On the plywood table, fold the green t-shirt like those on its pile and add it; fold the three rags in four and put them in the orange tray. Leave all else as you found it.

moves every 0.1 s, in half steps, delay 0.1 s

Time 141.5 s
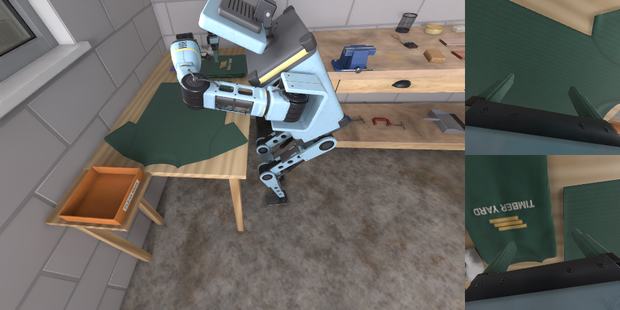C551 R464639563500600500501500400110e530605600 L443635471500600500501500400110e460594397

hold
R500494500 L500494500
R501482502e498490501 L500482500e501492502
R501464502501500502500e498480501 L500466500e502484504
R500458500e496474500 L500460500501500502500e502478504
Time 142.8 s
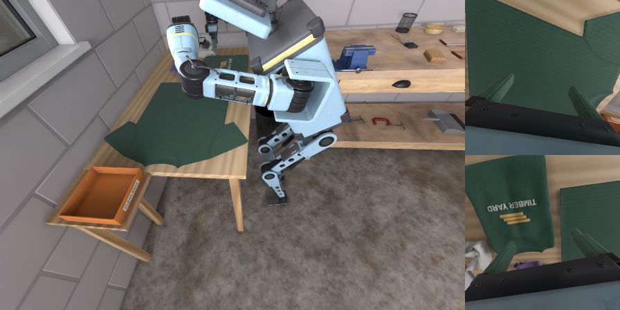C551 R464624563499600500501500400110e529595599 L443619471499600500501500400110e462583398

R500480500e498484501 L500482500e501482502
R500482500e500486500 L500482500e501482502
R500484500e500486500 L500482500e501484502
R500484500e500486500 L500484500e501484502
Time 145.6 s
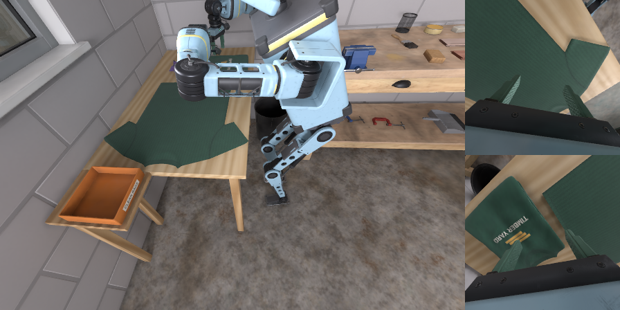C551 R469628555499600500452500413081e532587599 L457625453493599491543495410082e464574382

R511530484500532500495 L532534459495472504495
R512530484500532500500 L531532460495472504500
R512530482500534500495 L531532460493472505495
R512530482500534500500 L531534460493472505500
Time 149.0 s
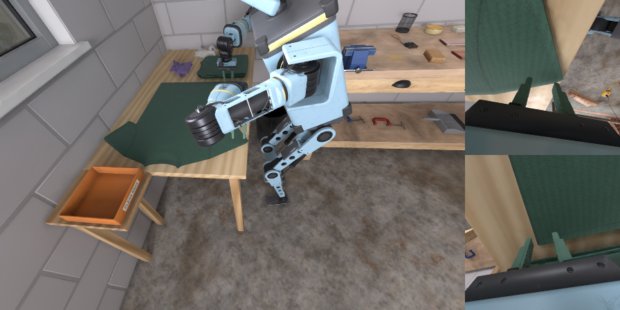C551 R480666536500600500401500512039e527599597 L493665407496594466599500489041e472596355

R500522500 L505522498e501508502
R500520500 L502518499
R500514500 L500514500
R500510500 L502512499
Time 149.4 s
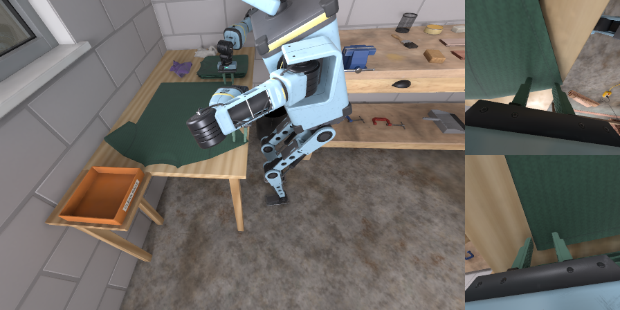C551 R480670536500600500401500512039e526601597 L494670407496594466599500489041e472598355

L502508499500500500497
hold
L500508500
hold
hold
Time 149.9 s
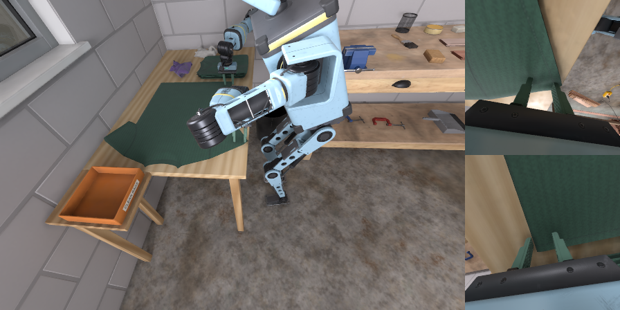C551 R480671536500600500401500512039e526601597 L494670407495594466599501488039e472599355

hold
R500504500 L500506500
R500508500500500500497 L500506500502500499496
R498506501500500500496 L498504501
R496506502499500498490 L497504499500500500495
R496506502499500498496 L496504500
R498506501501500497497 L496504500500500500495
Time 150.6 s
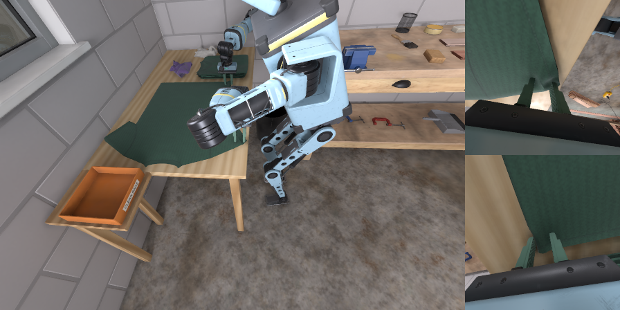C551 R480671536499600500401499512029e527601597 L494670407495594466599501488031e472599355

R496506500 L494504501
R494506501499500498492 L494504501500500500496
L494504501
R496506502500500500497 L494504501500500500496
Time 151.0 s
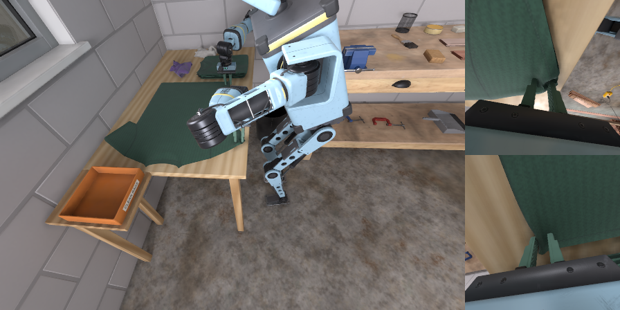C551 R479671536500600500401500512021e526602596 L493670407495594466599501488022e472599355

R494506501 L493506499
R495506502501500497496 L493504499500500500495
R495506502 L492504501
R495506502500502500493 L494506501500500500493
